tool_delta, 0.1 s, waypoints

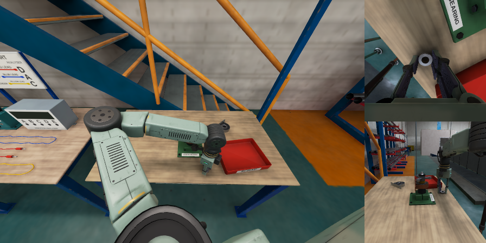R 118 580 285, 0 100 0, 51 0 86, 30. Base. Camera 602, 0 68 74, 100 0 0

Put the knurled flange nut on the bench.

R500500500500501498510 B500500500
